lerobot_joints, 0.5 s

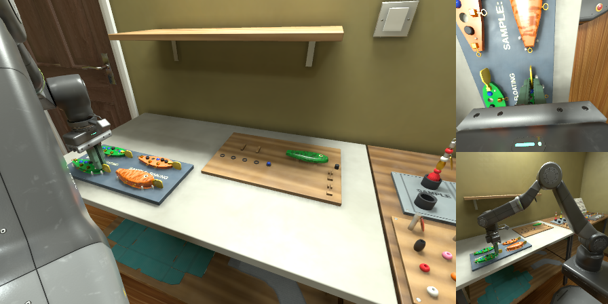R joints -58 46 66 0 68 147, 432 465 46, 0 0 -100, -100 0 0, 7. Torso joints 338. Base. Camera 67 -121 421, 78 34 -53, 38 -93 -3
{"j1.pos": -57.6, "j2.pos": 46.1, "j3.pos": 65.9, "j4.pos": 0.2, "j5.pos": 67.9, "j6.pos": 147.2, "grip.pos": 6, "t1.pos": 337.8, "forward.pos": 0.0, "left.pos": 0.0, "turn_left.pos": 0.0}

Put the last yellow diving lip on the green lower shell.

{"j1.pos": -57.6, "j2.pos": 46.3, "j3.pos": 66.0, "j4.pos": 0.2, "j5.pos": 67.7, "j6.pos": 147.2, "grip.pos": 20, "t1.pos": 337.8, "forward.pos": -0.1, "left.pos": 0.0, "turn_left.pos": 0.0}
